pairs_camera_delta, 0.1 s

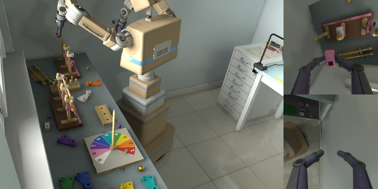R -201 -500 2157, -35 59 73, -35 -81 48, 35, tips 0 -27 146, 0 25 146. L -580 -420 1815, -36 59 73, 22 81 -54, 18, tips 0 16 145, 0 -18 146. Base. Camera 1051, 9 -81 -58

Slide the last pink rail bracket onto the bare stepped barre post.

R: position x=+0 y=+0 z=+0 grip=-1 thumb thumb_x=+0 thumb_y=+0 thumb_z=+0 index index_x=+0 index_y=+0 index_z=+0 | L: position x=+0 y=+0 z=+0 rotation rx=+0.0 ry=+0.0 rz=+0.1 grip=-15 thumb thumb_x=+0 thumb_y=-21 thumb_z=-10 index index_x=+0 index_y=+31 index_z=-16 | base forward=+2 left=+5 turn_left=-4.3
